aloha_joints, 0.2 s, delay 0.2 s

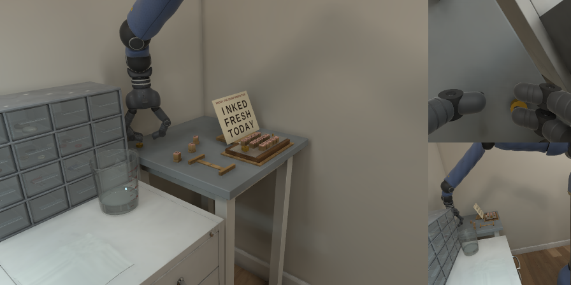R joints -8 109 -54 71 -33 36 89, 292 -1104 38, -2 1 -100, 99 -14 -2, 29, tips 0 -27 159, 15 24 160, -15 25 160. Torso joints 678. Base. Camera 445 -89 409, -34 -87 -36, -93 37 -1
[-0.138, 1.908, -0.949, 1.235, -0.582, 0.625, 1.561, 0.19, 0.000, -0.027, 0.159, 0.015, 0.024, 0.160, -0.015, 0.025, 0.160, 0.678, 0.000, 0.000, 0.000]

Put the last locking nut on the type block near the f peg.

[-0.230, 1.814, -0.738, 1.067, -0.756, 0.627, 1.526, 0.19, 0.000, -0.027, 0.158, 0.015, 0.025, 0.160, -0.015, 0.025, 0.160, 0.678, 0.000, 0.000, -0.001]
